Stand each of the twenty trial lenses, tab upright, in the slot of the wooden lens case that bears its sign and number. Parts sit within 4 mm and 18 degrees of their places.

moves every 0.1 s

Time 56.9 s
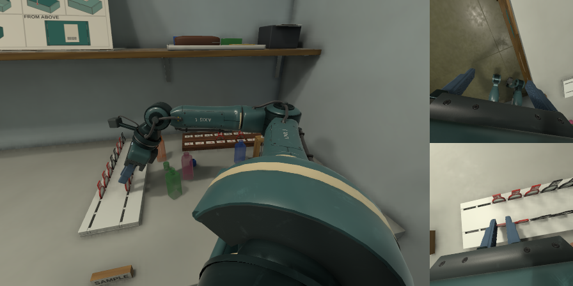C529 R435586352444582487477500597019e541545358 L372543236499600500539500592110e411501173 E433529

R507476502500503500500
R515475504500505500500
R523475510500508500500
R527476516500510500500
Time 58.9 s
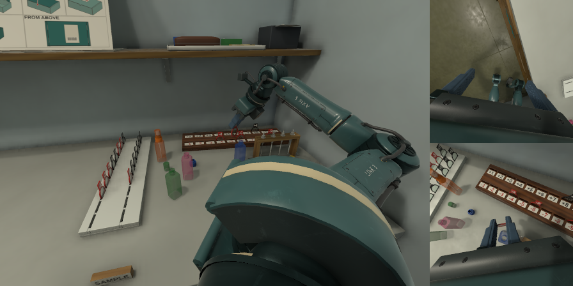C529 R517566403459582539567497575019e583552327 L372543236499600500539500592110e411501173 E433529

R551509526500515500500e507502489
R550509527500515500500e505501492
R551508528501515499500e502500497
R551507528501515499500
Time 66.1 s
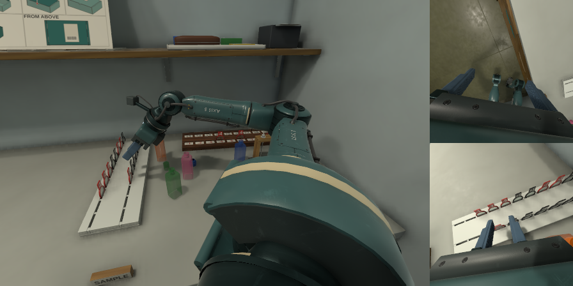C529 R432577367431572494492501600032e546545356 L372542236499600500539500592110e411501173 E433529

R455512478501489501500
R460513481500490501500
R470512486500492501500
R480510492501495501500e481497502
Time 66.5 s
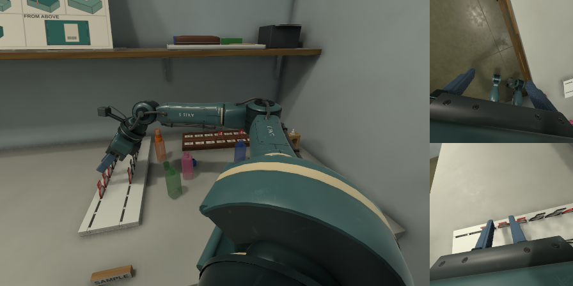C529 R418582360431571485480501598032e531544360 L372542236499600500539500592110e411501173 E433529

R491507497501497501500e491497501
R497504499500499501500
hold
hold
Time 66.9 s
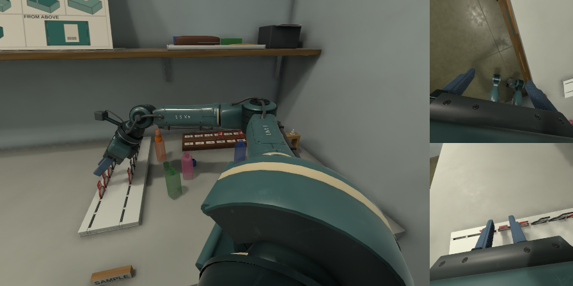C529 R415585359431571484477500597032e528543360 L372543236499600500539500592110e411501173 E433529

hold
R499508501
R499515501500500500495
R499516500
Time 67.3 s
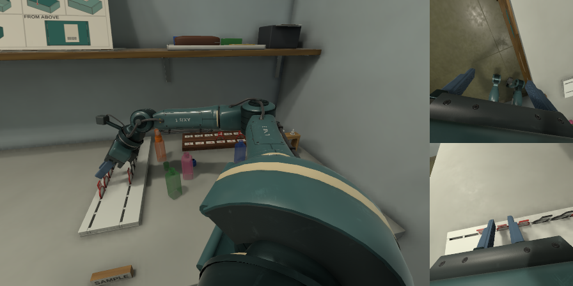C529 R415589359431571484477500597027e528544360 L372543236499600500539500592110e411501173 E433529

R500510500
R500505500
hold
hold
R500500500500500500489
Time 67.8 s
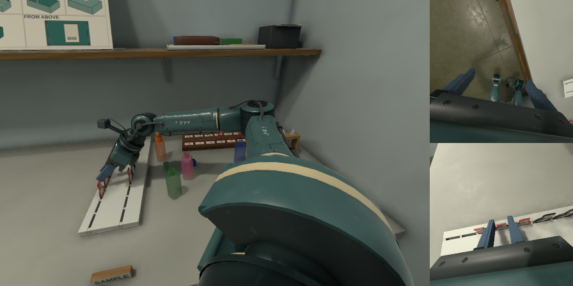C529 R415591359431571484477500597027e528544360 L372543236499600500539500592110e411501173 E433529

hold
hold
hold
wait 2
R500496500
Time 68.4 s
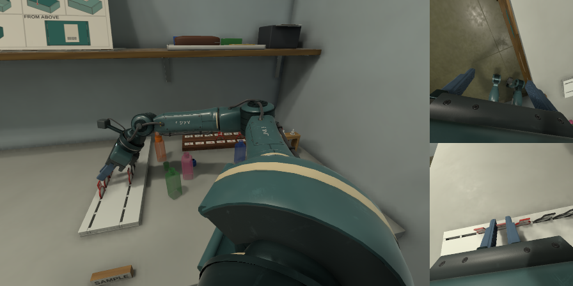C529 R415591359431571484477500597019e528544360 L372543236499600500539500592110e411501173 E433529

R500491500
R500484500
R502480500
R507478501500504500500
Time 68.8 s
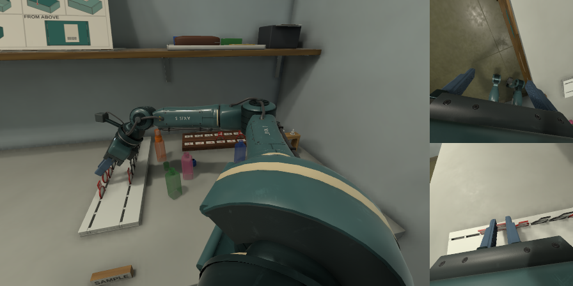C529 R415586359431571484477500597019e528543360 L372543236499600500539500592110e411501173 E433529

R514477503500509500500
R520478508500513500500
R524481512500515500500
R526483517500517500500
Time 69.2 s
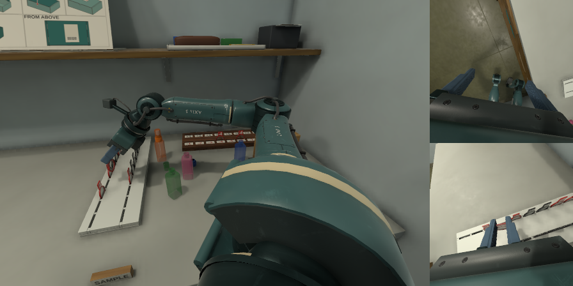C529 R423576362429571496494500600019e537543359 L372543236499600500539500592110e411501173 E433529

R529484521500519500500
R531486524499520500500
R533488527499520500500
R534490529500519500500
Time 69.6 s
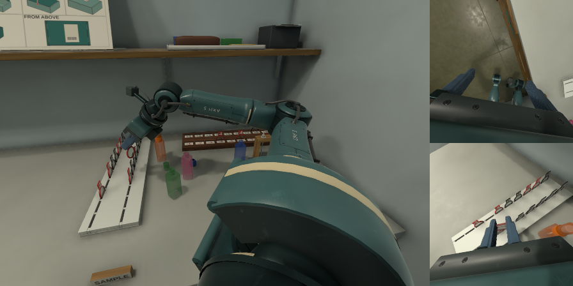C529 R436569372431571516522500597019e547545356 L372543236499600500539500592110e411501173 E433529

R535492530500519500500
R534495531500520500500e518507490
R534497532500520500500e515508491
R533499533500520500500e512506493
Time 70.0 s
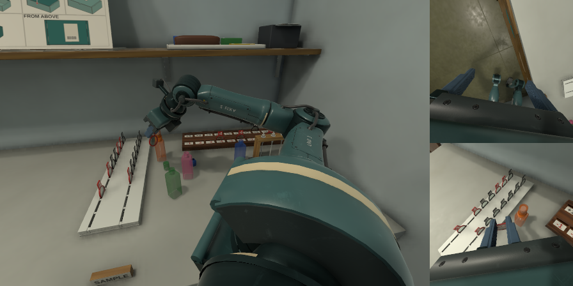C529 R450566386438570535549500587019e556547352 L372542236499600500539500592110e411501173 E433529

R533500534500520500500e511505493
R531503535500519499500
R529505536500519500500
R527508536500520500500
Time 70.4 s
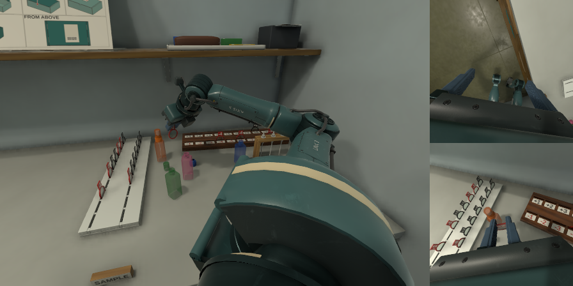C529 R463568401450571550571500570019e560549349 L372543236499600500539500592110e411501173 E433529

R526509536500520500500
R524511535500520500500
R523512534500520500500
R521514532500520499500
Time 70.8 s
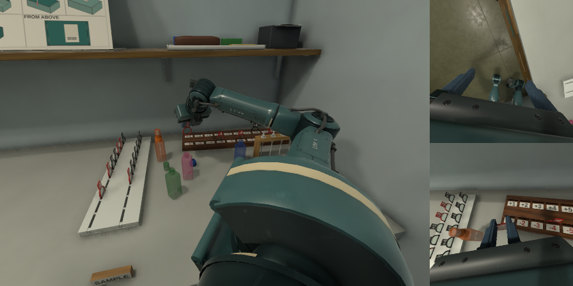C529 R474572416467571563589501546019e559548350 L372543236499600500539500592110e411501173 E433529

R519515530500519499500
R517517525500518500500
R515518521500516500500
R511519515500512500500
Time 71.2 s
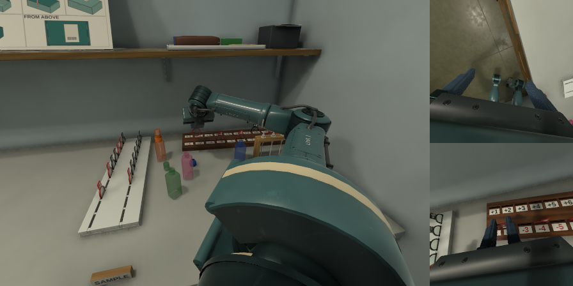C529 R480578426483571568597500524019e555546352 L372543236499600500539500592110e411501173 E433529

R507517510501508500500
R504511505501505500500
R501506502
hold
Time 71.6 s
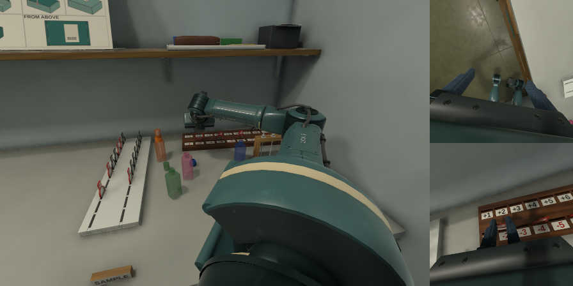C529 R483584430490570571599500513019e554546353 L372543236499600500539500592110e411501173 E433529

hold
hold
R500501500
R499503500
R499504500500499500500
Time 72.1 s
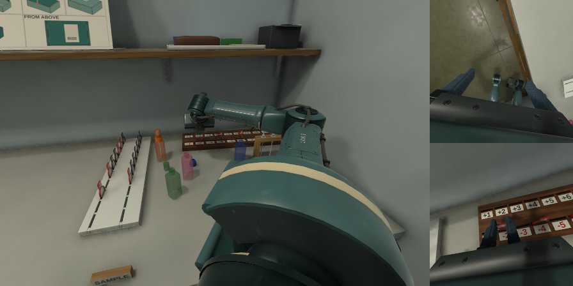C529 R483585430490570570599500514019e553546353 L372543236499600500539500592110e411501173 E433529

R500505500
R501505500
R500505500
R499504500
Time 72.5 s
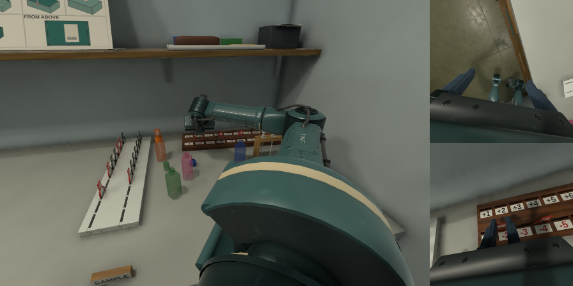C529 R483587430490570570599500514019e554546353 L372543236499600500539500592110e411501173 E433529

R500504500
R500505500
R500505500
R500505500
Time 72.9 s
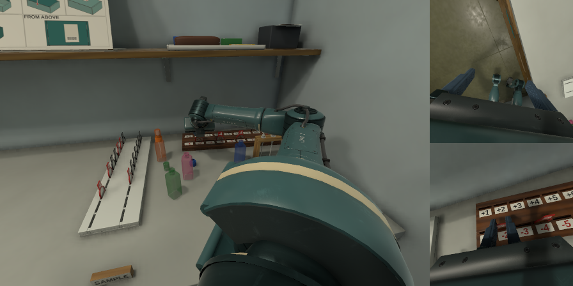C529 R483589430490570570599500514019e553546353 L372543236499600500539500592110e411501173 E433529

R500504500
R500503500
R500502500
hold
hold
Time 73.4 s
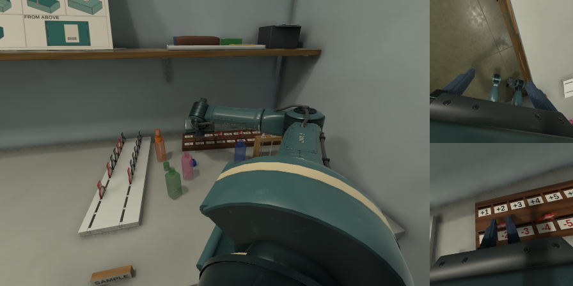C529 R483590430490570571599500515019e553546353 L372543236499600500539500592110e411501173 E433529

R500501500499500500510
R500501500499500500509
hold
hold
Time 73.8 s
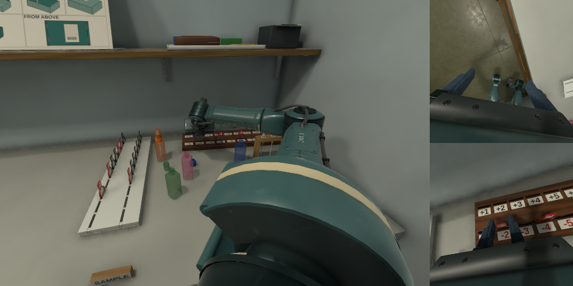C529 R483590430490571570599500515028e553546353 L372543236499600500539500592110e411501173 E433529

hold
hold
hold
hold
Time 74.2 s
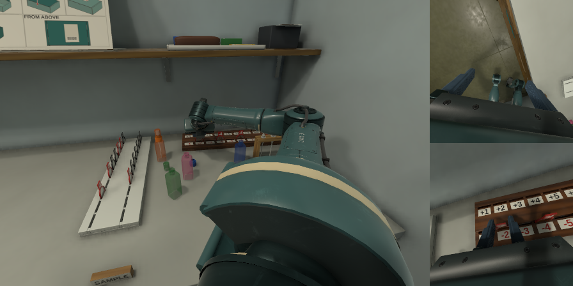C529 R483590430490571570599500515028e553546353 L372543236499600500539500592110e411501173 E433529

R500489500500500500504
R500477499
R498471495500496500500e504503497
R495472490500491499500e506504496
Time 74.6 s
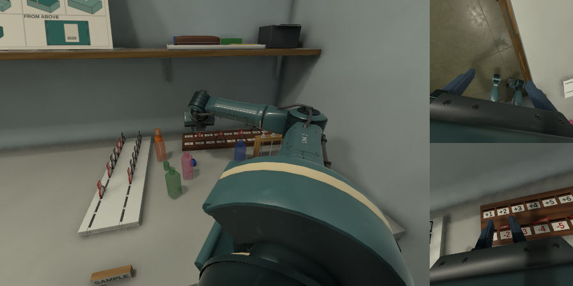C529 R482582429488571570599500516032e554546353 L372542236499600500539500592110e411501173 E433529

R492476485499487498500e508505495
R490480481499485498500
R486486478499483498500
R484490475499481498500
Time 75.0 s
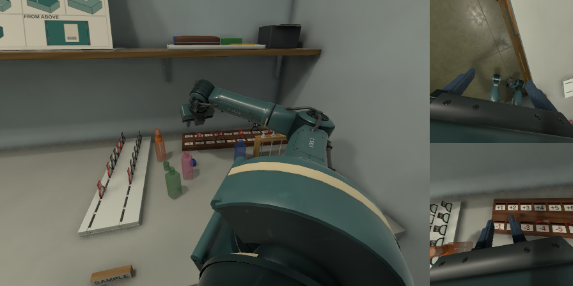C529 R477573420474572564592498540032e557548351 L372542236499600500539500592110e411501173 E433529

R483493473499480498500
R482496470499480498500
R481498468498481498500
R480499467498481498500
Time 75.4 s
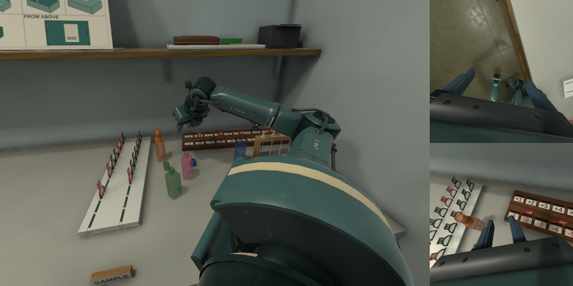C529 R471572409461574554578496562032e560548349 L372542236499600500539500592110e411501173 E433529

R479500467499480499500
R479502466499480499500
R478502465498480498500
R477502466498481498500
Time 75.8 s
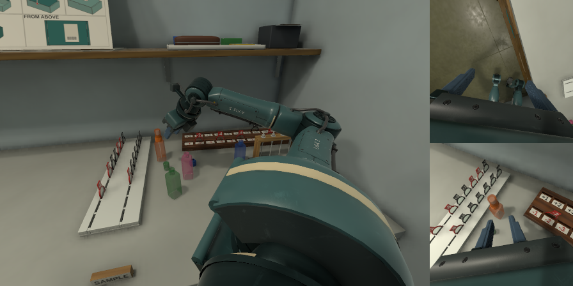C529 R461572392448577538554496584032e560548349 L372542236499600500539500592110e411501173 E433529

R477502467499481498500
R477502468499480498500
R476502470499480498500
R475504472498481498500
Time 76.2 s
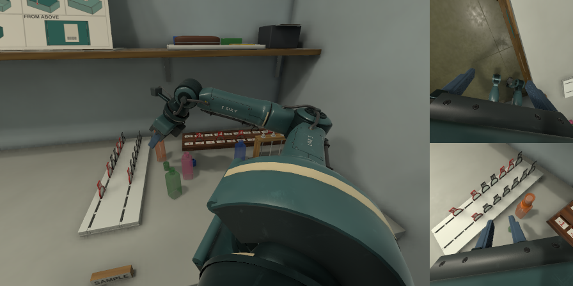C529 R451573379442579521529496596032e556546352 L372542236499600500539500592110e411501173 E433529

R475505474498481498500
R475507476498480498500
R476509478499480498500
R478510480499481498500
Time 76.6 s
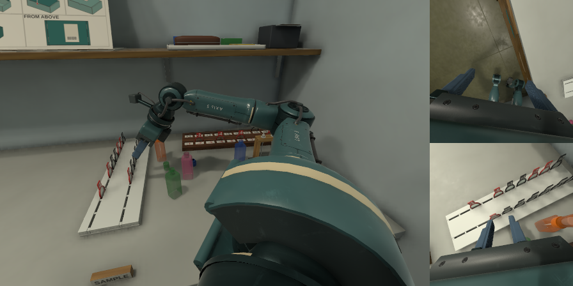C529 R442576370441581504504498600032e547545355 L372542236499600500539500592110e411501173 E433529

R480511483499482499500
R482514487499484499500
R485516491499488499500
R488515494499492499500
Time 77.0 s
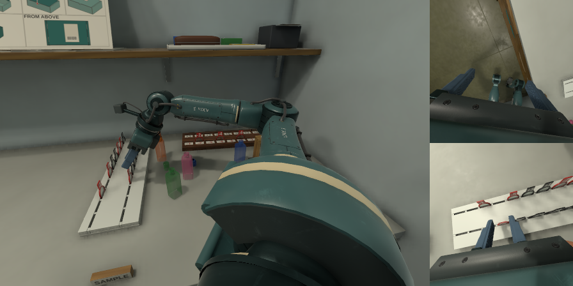C529 R433583364444582488479500598032e539544358 L372542236499600500539500592110e411501173 E433529

R493510498
R498505500500499500500
R500502500
hold
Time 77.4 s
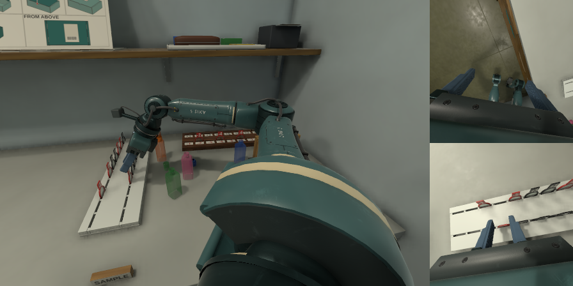C529 R432585363444582487477500597032e537544359 L372542236499600500539500592110e411501173 E433529

hold
R501507500
R501514501500500500495
R500515501
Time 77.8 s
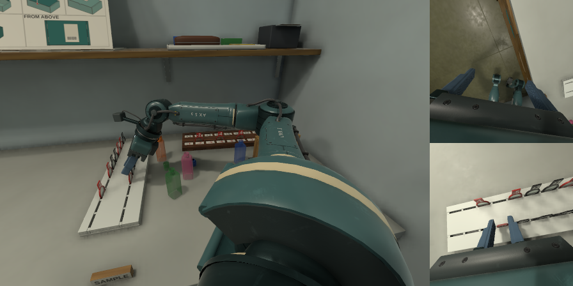C529 R432588363444582487477500597027e538544359 L372542236499600500539500592110e411501173 E433529

R500510500
R500505499
R500502500
hold
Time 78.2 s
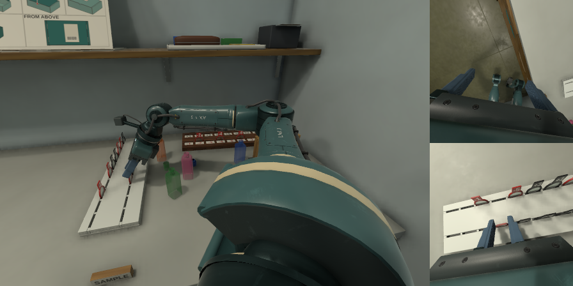C529 R432591363444582487477500597027e538545359 L372542236499600500539500592110e411501173 E433529

R500500500500500500489
hold
hold
hold
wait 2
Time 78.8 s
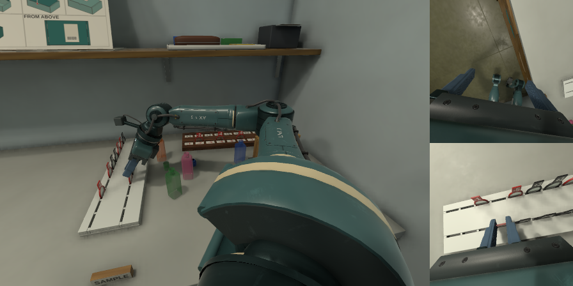C529 R432591363444582487477500597020e538545359 L372542236499600500539500592110e411501173 E433529

hold
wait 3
R500496500
R500491500
R500485500
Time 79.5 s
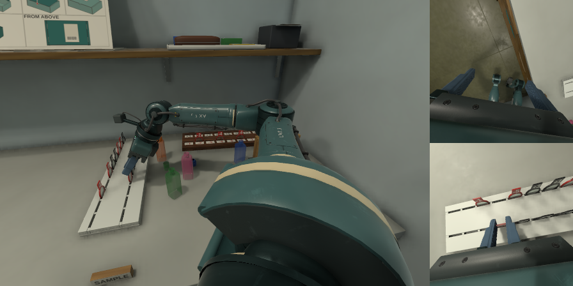C529 R432588363444582487477500597019e538544359 L372542236499600500539500592110e411501173 E433529

R502481500
R509479502500503500500
R518480505500506500500
R526483511500510500500
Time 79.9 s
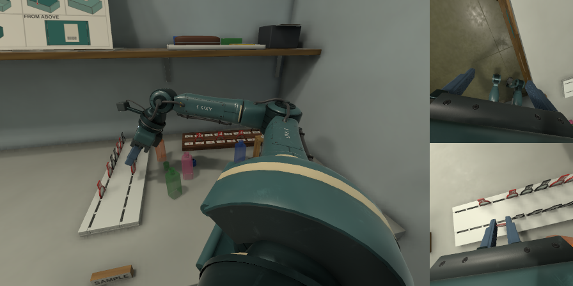C529 R436580364443582489481500598019e541544358 L372542236499600500539500592110e411501173 E433529

R530487516500513500500
R534490522500515500500
R537491525500516500500
R541493529500517500500
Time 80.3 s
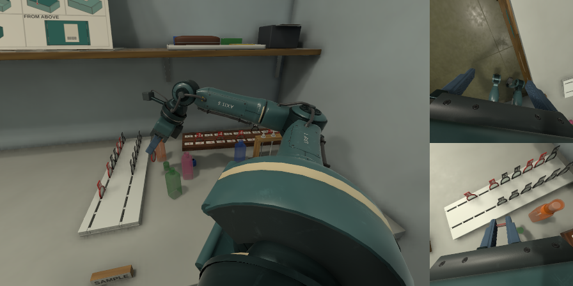C529 R452575375442582504505500600019e553545353 L372542236499600500539500592110e411501173 E433529

R543495530499518500500e528506483
R545496532499519500500e526509483
R547497532500520500500
R548498533500520500500
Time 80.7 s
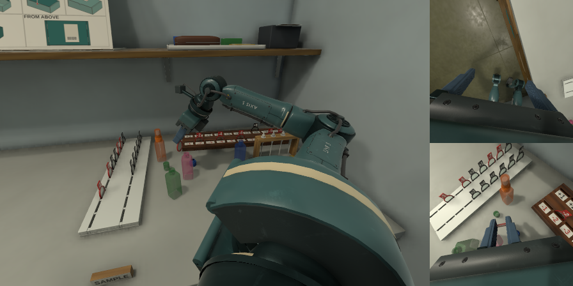C529 R472573388445582519533500594019e565548346 L372542236499600500539500592110e411501173 E433529

R548498532500519499500
R548499533500519499500
R549499533500520500500e516504485
R549500533500520500500e514505486
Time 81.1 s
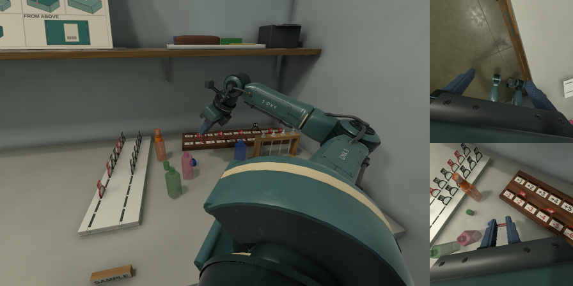C529 R492572402453582534558500581019e573548339 L372542236499600500539500592110e411501173 E433529

R549501533500520500500e510504489
R549502533500519500500
R549504532500519500500
R549504532500520499500
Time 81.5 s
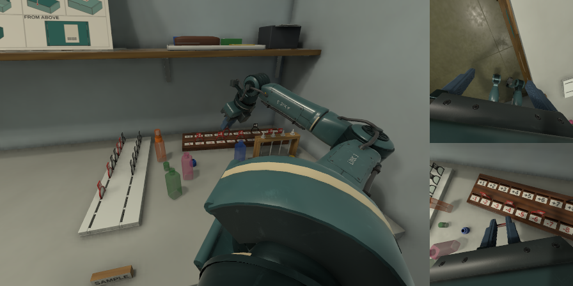C529 R513574416464582545579500562019e577550335 L372543236499600500539500592110e411501173 E433529

R549504531500520499500e502500498
R548506530500519500500
R547508529500518500500
R544509527500517500500
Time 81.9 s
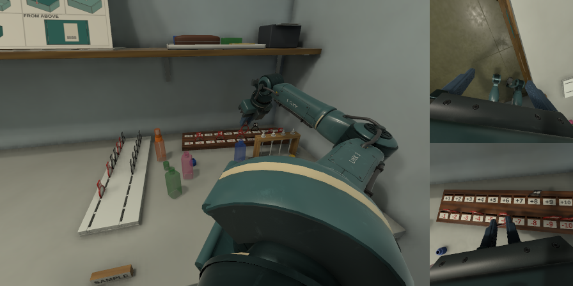C529 R533576429478582553593500538019e578549334 L372542236499600500539500592110e411501173 E433529

R541511524500516500500
R537512521500514500500e497501503
R532512517500512499500e496503504
R524511513501510499500
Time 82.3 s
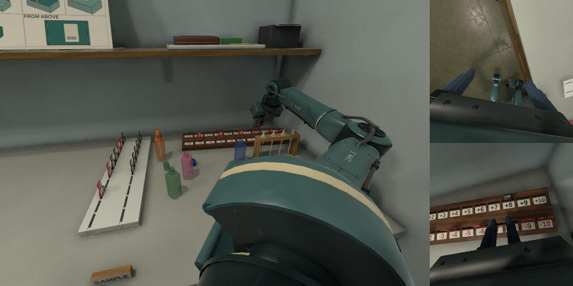C529 R548581437489582556598500519019e576549335 L372542236499600500539500592110e411502173 E433529

R517510509501508500500
R510508505500504500500
R503505502
hold
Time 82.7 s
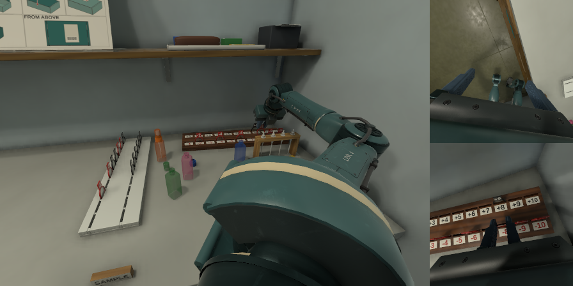C529 R552584439492582557599500514019e576549336 L372543236499600500539500592110e411501173 E433529

hold
R500500499
hold
hold
R500501500
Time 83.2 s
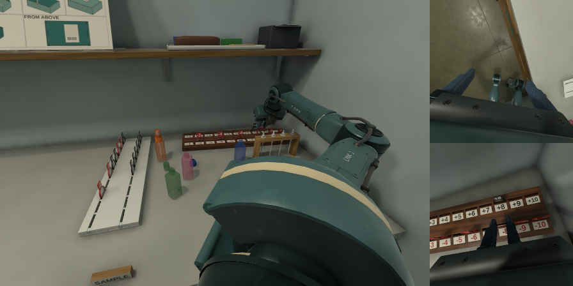C529 R551584439492582557599500514019e576549336 L372543236499600500539500592110e411501173 E433529

R500503500500501500500
R500504500
R500505500
R500505500
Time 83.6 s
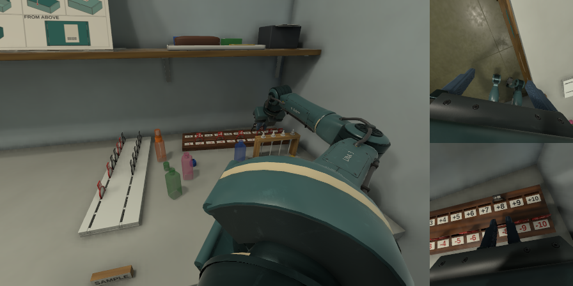C529 R551586439492582557599500513019e576550336 L372543236499600500539500592110e411501173 E433529

R500506500
R500506500
R500506500
R500505500
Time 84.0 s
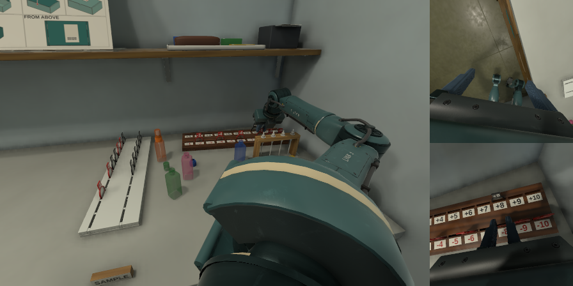C529 R551588439492582557599500513019e576550336 L372543236499600500539500592110e411501173 E433529

R500505500
hold
hold
hold
R500500500500500500509
